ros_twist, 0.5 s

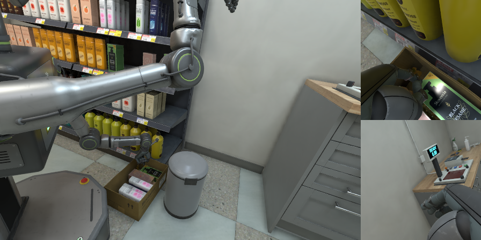R 711 9 1188, 46 72 -52, 86 -50 8, 114, tips 18 -13 147, 25 124 148, 5 125 149, -15 125 145, -33 123 122. L 577 291 163, 25 -39 -88, 36 -81 46, 0, tips 39 -93 112, 35 -131 145, 6 -48 76, -12 -45 70, -26 -45 65. Camera 303 -643 1045, 42 80 -44, 91 -40 13

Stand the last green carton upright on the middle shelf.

right_twist: {linear: {x: 0.000, y: -0.001, z: 0.000}, angular: {x: 0.00, y: 0.00, z: 0.00}}
right_gripper: {position: 0.114}
right_thumb: {thumb_x: 0.000, thumb_y: 0.000, thumb_z: 0.000}
right_index: {index_x: 0.000, index_y: 0.000, index_z: 0.000}
right_middle: {middle_x: 0.000, middle_y: 0.000, middle_z: 0.000}
right_ring: {ring_x: 0.000, ring_y: 0.000, ring_z: 0.000}
right_little: {little_x: 0.000, little_y: 0.000, little_z: 0.000}
left_twist: {linear: {x: -0.015, y: 0.015, z: -0.095}, angular: {x: 0.05, y: 0.04, z: 0.00}}
left_gripper: {position: 0.000}
left_thumb: {thumb_x: 0.000, thumb_y: 0.000, thumb_z: 0.000}
left_index: {index_x: 0.000, index_y: 0.000, index_z: 0.000}
left_middle: {middle_x: 0.000, middle_y: 0.000, middle_z: 0.000}
left_ring: {ring_x: 0.000, ring_y: 0.000, ring_z: 0.000}
left_little: {little_x: 0.000, little_y: 0.000, little_z: 0.000}
